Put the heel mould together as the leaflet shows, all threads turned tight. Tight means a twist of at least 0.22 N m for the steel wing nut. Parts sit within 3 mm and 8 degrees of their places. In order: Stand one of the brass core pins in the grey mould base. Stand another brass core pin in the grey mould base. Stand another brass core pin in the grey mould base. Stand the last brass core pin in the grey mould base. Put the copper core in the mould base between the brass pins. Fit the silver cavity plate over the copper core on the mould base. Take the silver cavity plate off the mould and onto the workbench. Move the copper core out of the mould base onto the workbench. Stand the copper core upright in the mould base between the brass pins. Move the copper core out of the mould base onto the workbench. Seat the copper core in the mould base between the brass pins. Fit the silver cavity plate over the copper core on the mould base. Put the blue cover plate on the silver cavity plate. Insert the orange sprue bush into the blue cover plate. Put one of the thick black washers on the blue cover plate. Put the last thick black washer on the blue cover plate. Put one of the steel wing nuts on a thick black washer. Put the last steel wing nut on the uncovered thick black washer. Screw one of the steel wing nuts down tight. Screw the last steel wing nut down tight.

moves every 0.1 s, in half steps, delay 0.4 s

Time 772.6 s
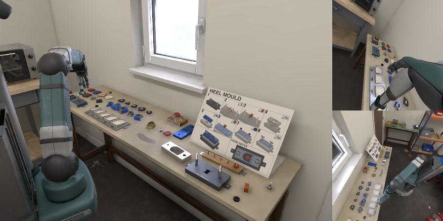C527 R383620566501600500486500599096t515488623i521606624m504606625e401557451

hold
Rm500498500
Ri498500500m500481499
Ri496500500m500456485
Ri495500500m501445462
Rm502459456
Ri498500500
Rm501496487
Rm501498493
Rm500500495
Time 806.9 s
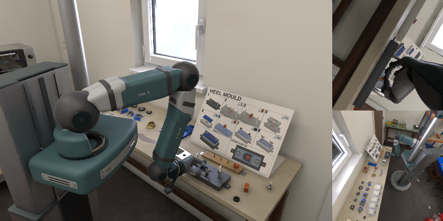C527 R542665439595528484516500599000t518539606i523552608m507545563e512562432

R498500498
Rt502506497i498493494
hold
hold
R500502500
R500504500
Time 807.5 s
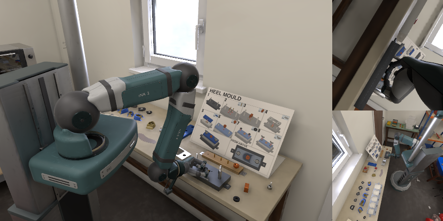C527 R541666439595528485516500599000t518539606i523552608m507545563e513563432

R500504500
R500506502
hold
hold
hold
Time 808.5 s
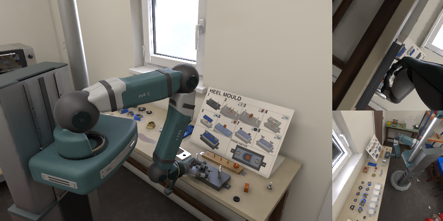C527 R541667439595528485516500599000t518539606i521552608m507545563e513564432

R500496500498500498500
R500494498498500496500
R500492498499500494500
R500492500499500492500
hold
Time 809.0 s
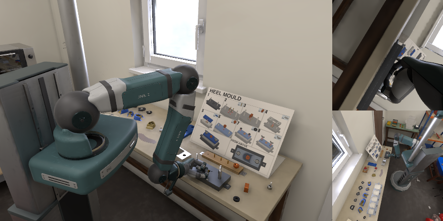C527 R541667439595528485516500599000t518539606i521552608m507545563e513565432

R502498500500500498500
hold
hold
R500504500t502507497i500493496
R500508500
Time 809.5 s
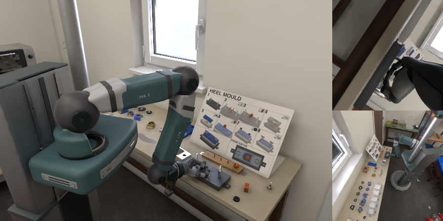C527 R542666439596523485515500599000t519538607i521552607m507545563e513565432

R500506500
hold
Rt499508496i501495498
hold
hold
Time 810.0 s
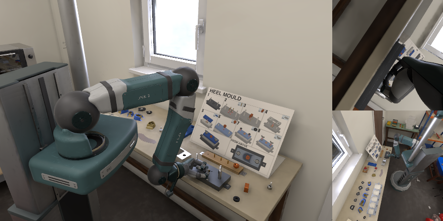C527 R542667439596523485515500599000t520538607i519551606m507545563e513566432

R500500500t499507496i501494497
hold
hold
Rt499504498i499497499m500501498
Rt500502498i499499499m500499500
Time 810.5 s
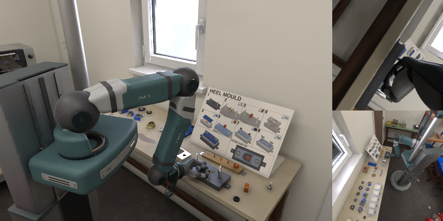C527 R542667439596523485515500599000t519540607i520551607m507545563e513566432

Rm500499502
Rt500502498i500499499m500499504
Rm500499504
hold
Rt499502499m500500502
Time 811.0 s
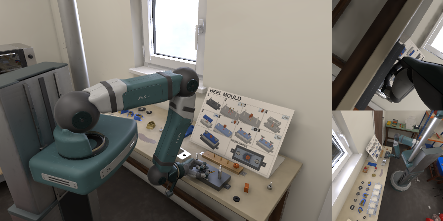C527 R542667439596523485515500599000t518540607i520551608m507545562e513566432

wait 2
R500476500i500499499
R500450500t500501499
R500426500t500498499i500503500m500500502
R500410500502500502500t500492500i499510501
R504418500505502513500t499488501i498515501m499501504
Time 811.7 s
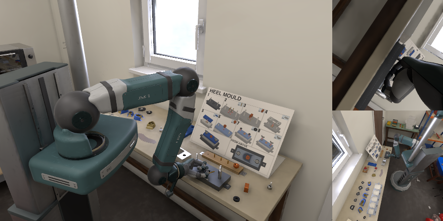C527 R542667439596523485515500599000t518540606i519551607m507544567e513566432

R506436501509506525500t500489502m500500502
R508460501511508531500t500494500m500499504
R508478503510510533500m500499503
R510490503512512534500t500500499
R510494503512512534500i500499500
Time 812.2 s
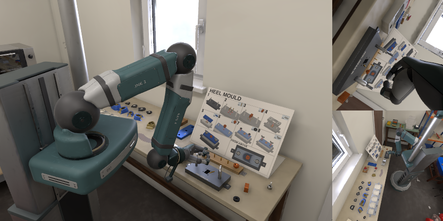C527 R542648439595527485516499599004t517533606i518560608m506544570e509544430

R510502503510514533500t500501500
R509508505510514533500
R509520505511516531500
R508536503509516531500
R510562503509516531500
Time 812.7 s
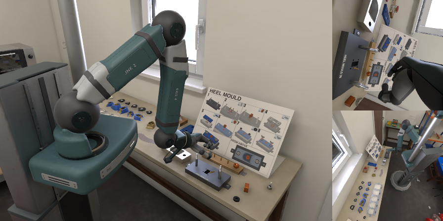C527 R544643440582554481525495597013t517527606i517567608m506544574e500523423

R509582505507516529500
R508578505505514523500
R504558502504512517500
R500530500503506508500
hold
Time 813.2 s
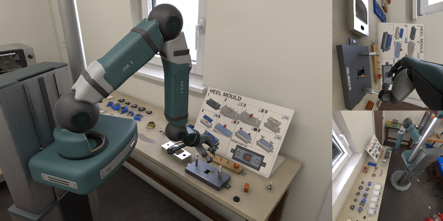C527 R545652441556579476542497591012t517528606i517566608m506544574e499521422

hold
hold
R502508502
R504518500
R502518500
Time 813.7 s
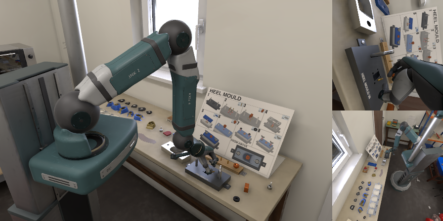C527 R546666441544586475550500587011t517528606i517566608m506544574e505530424

R500514500
R500510500
R500510500
hold
hold
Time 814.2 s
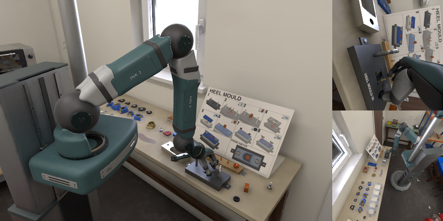C527 R546669441544586475550500587011t517528606i517566608m506544574e506533425

Rt500504500i500495500
hold
hold
Rt500502500i500496500
Rt500502500
Rt500502500
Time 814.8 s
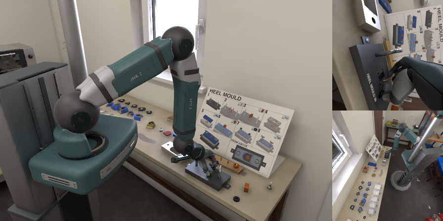C527 R547670442544586475550500587010t517529606i517565608m506544574e507535425

Rt500499500i500499500
Rt501501499i501497499m500500498
R500502498500502502500t501502499i501496499m500500497
R500502498503506506500m500500497
R500502498507510509500t500502499m500500497
R500502498507512511500m500500497
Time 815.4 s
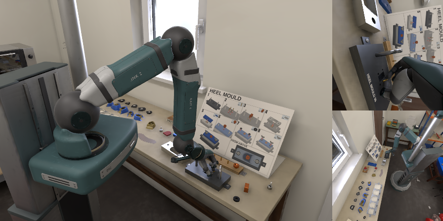C527 R546670442544586475550500587003t517533606i518560607m506544574e507535425

R500500498507514511500m500500497
R500500498509514511500i500501500m500500497
R500502498507514511500t500500501i499501501
R500500498507514511500t500499501i499502501m500500501
R500500498509514509500t500499501i499504502m500500504
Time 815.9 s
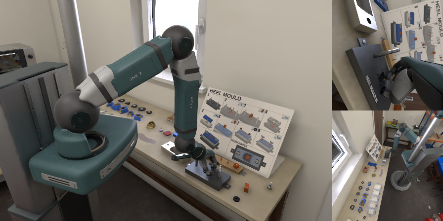C527 R546671441537590476555500583000t518536605i519556606m506544569e507534424

R500502498509516509500t500499501i499504502
R500502496509516509500i499504502
R500502496507514509500m500500502
R500502496507514509500m500500502
R500502496509516509500m500500502
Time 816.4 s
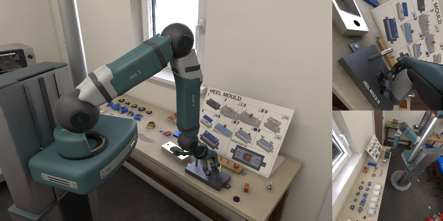C527 R546671441525595479566500575000t518536606i519557607m506543568e506532423

R500502496509516507500m500500502
R500502496509516507500m500500502
R500502496507514507500
R500502496504508504500i500501502
hold
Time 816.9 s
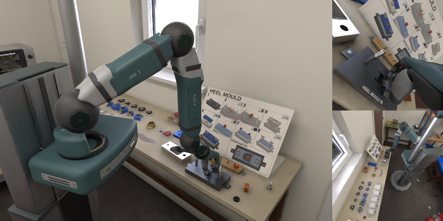C527 R545671441513598484576500564001t518535606i518560607m506543572e506532422

hold
R500504498500500500500
R500504498502502500500i499500501
R500504498504506502500
R500504498504508504500
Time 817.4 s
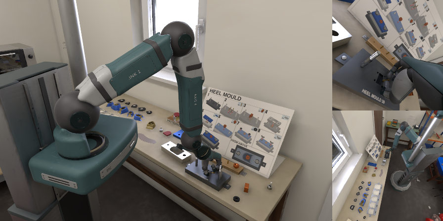C527 R545671440508599488582500557002t518535606i518560608m506543574e506531421

R500506498506508505500
R500506498504508502500
hold
hold
Rt500504500i500496501
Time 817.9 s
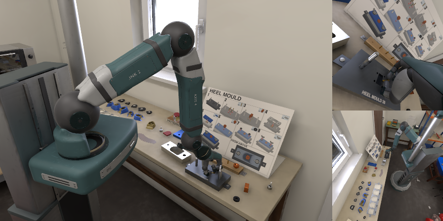C527 R545671441506599491585500553001t518535606i518559608m506543574e507531421

Ri501495500
hold
Rt500502500i501495500
hold
Rt500499499i499500500
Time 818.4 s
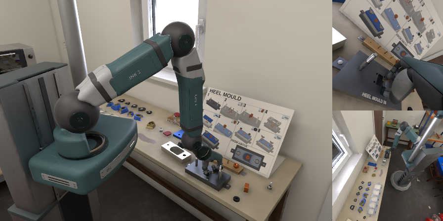C527 R545671441505600493586500550000t518535606i518558608m506543574e507531421

Rt500501498i500499499m500500499
Rt500502498m500500497
Rt500503499i500498500
Rm500500497
Rm500500497
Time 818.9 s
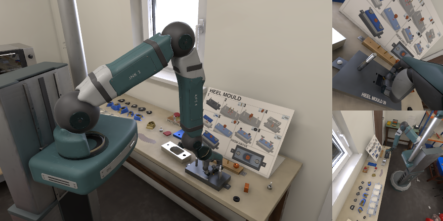C527 R545671441505600493586500550000t518538607i519553608m506543574e507531421

Rm500500497
Rt500503498m500500497
Rm500500497
R498498498
R498492498
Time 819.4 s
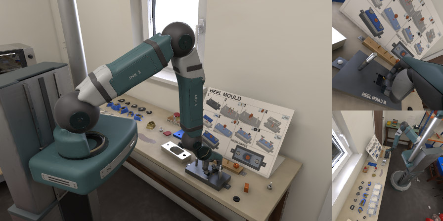C527 R545671440504600493586500550000t518538606i519553607m507543570e507531421

R500488500500500500500i500497499m500501498
R500488500
R500492500
hold
hold
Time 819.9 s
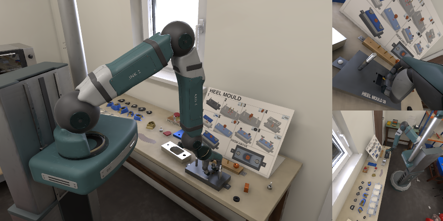C527 R545671440504600492586500550000t518539605i519553608m507543566e506531421

R503500494
R505502489500502500500
R505504489500504500500
R503506490
R501506494
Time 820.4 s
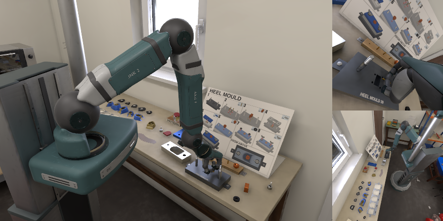C527 R545669440504600492586500550000t518539606i519553608m507544564e506529420

R500504498t501503500i501497498
R502502500
hold
R500500500
hold
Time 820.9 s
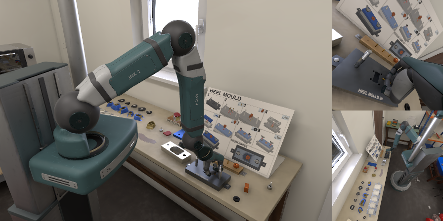C527 R546670438504600492587500549000t518539606i519553608m507544564e507530419

hold
R500502500
hold
hold
hold
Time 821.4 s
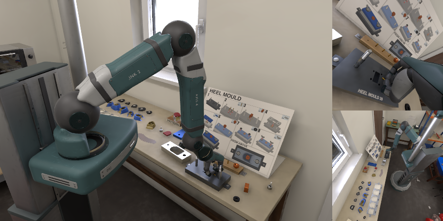C527 R546670438504600492587500549000t518539607i519553608m507544564e507530419

R500490500
R498480500498496498500
R498482500493486493500
R496492498487478490500
R496496498485474488500
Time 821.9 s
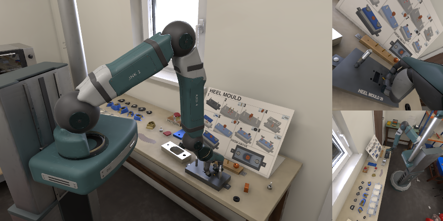C527 R546670438504600492587500549000t518539607i519553608m507544564e507531419

R496496500483474486500
R496496500483474486500
R494498499483474486500
R494498497486476484500
R494498497486476484500
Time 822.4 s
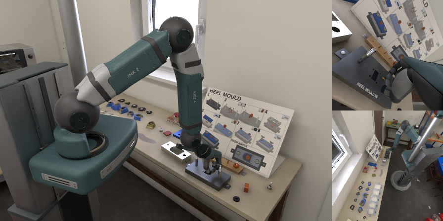C527 R546667438514598484578499563000t518539607i519553608m507544564e505528419

R492498497486476482500
R492498497486478480500
R492500497486478480500
R490500497486478478500
R492498497489480477500
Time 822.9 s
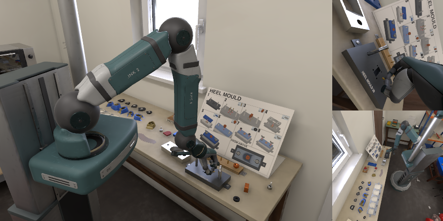C527 R545666437533591476560499580000t518539607i519553608m507544564e505529421

R490500497489482477500
R490500497489482475500
R490500497489482475500
R490500499489484473500
R492502503491484473500
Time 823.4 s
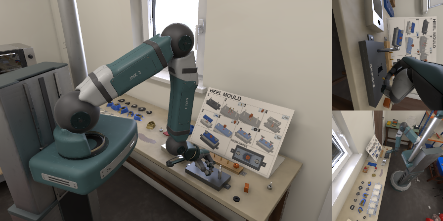C527 R544665436554580474545499589000t518539607i519553608m507544564e506532423

R493504505491486471500
R495504508493486471500
R495506509493488471500
R497508512493488473500
R499506508
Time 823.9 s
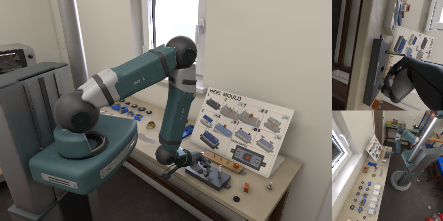C527 R542665436577559477528500596000t518539607i519553608m507544564e509542427

R500502502498498496500
hold
hold
R500502500499498490500
R498502500498496482500
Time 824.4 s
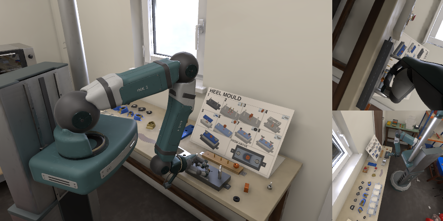C527 R542665439589541482519500598000t518539607i519553608m507544564e512554431

R498502500496496479500
R500504500496496479500t499502499i500496497
R500506500498498484500
R500506500499498490500
hold
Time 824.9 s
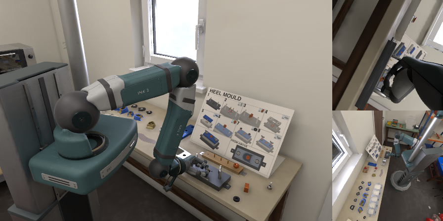C527 R542665439593533484517500599000t518539607i519553608m507544564e512558431

hold
hold
R500502500
hold
hold
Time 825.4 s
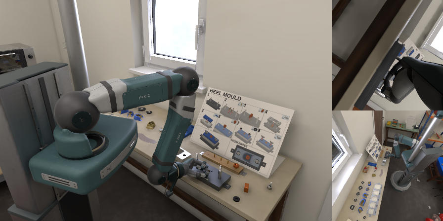C527 R542666439596523485515500599000t518538607i519552607m507544564e513566432

R498500500
hold
Rt500504497i500498499
Ri500499500
hold
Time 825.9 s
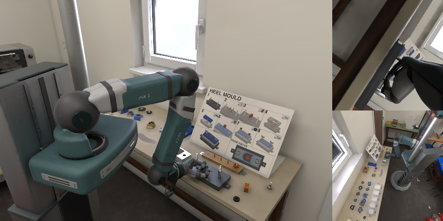C527 R542666439596523485515500599000t518538607i519552607m507544564e513566432

hold
R500492498501502506500
R500484496502504514500
R499486492505508529500t501501499i500499500
R497492488508512539500m500500502
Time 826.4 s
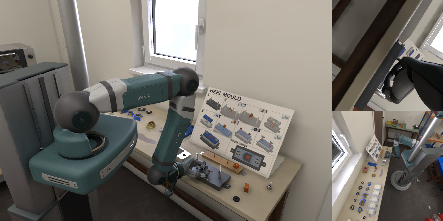C527 R541666439596523485515500599000t517540606i519551606m507544564e513566432

R499496488509514541500m500500503
R503496492509516541500
R506496497511518542500
R510496501513520542500m500500501
R512496503514522540500t500499500i500502501m500500502
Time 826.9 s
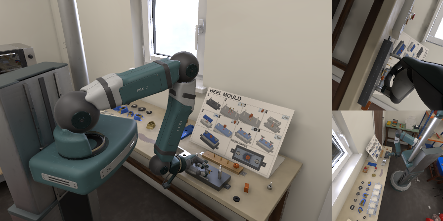C527 R541665437587545481522499598000t518539606i519551607m507544565e512554430

R511496505516524536500t500495501i499507501m500501503
R509498509518526534500t500493501i499511501m499501504
R507500509519528532500t500493501m500500502
R507500509519528530500t500496500i499505500m500500502
R505500511519530528500m500500502
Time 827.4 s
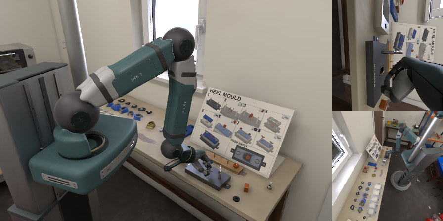C527 R542665436563574475538499593000t518539606i519552607m507544568e507535425

R503500510521532527500m500499503
R503500508521534525500
R503500508522534521500
R501500506522534517500
R502502504523536515500
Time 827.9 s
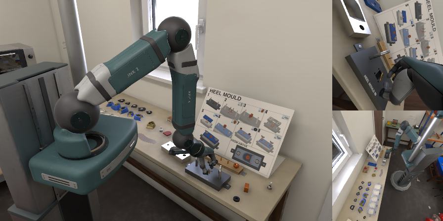C527 R543666439531592477561499579007t518531606i518562608m506545572e504528422

R502502504524536515500
R502502504523534515500
R502502504519530512500
R500502502511518507500
R500500500504506502500
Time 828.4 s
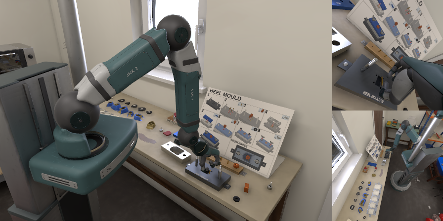C527 R542666442506600494586498551006t518531606i518563608m506544574e504527421

hold
hold
R502510500504504500500
R504520500506510501500
R504520500
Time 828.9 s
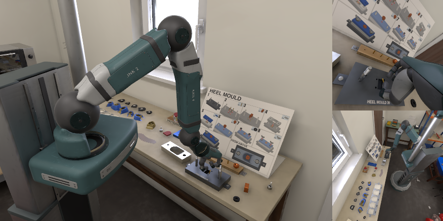C527 R542667443498600505594500535006t518531606i518563608m506544574e504527421

R502514500502502500500
R504508500500500500500
R506506499
R508504499498498500500
R510500499496494500500
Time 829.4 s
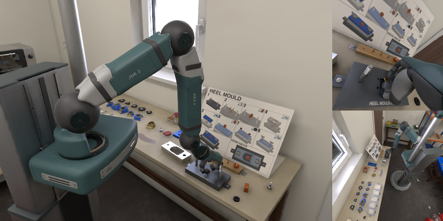C527 R543670443498600508595500531006t518531606i518563608m506544574e506531421

R510500497494492497500t500503499i500498499m500500499
R509500495494492497500m500500497
R505500494492488497500i501497499
R502498496491486495500t500502499m500500497
R500498496491484495500t500502499m500500497
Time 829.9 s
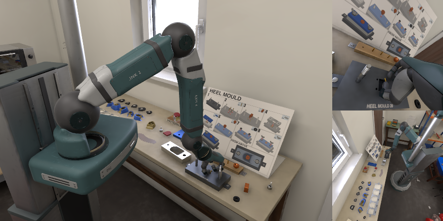C527 R545671443498600506594500533006t518531606i518562608m506544574e507532421

R498500496490486497500t500499501i500500501m500500503
R494500495492488497500t500501500i500498500m500500502
R492500495494492497500t500499501i500500501m500500504
R494500495t500501500i500499500m499500500
Rm500500502
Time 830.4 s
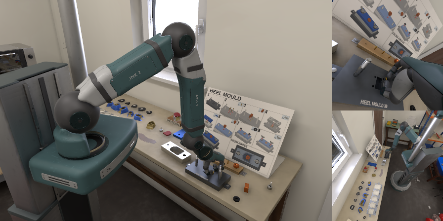C527 R546671441502600497590500544001t518535605i519559607m507544569e507532421

Rt499500501i499500501
hold
Ri499501501
R500502498
R500504496t500504500i500495501
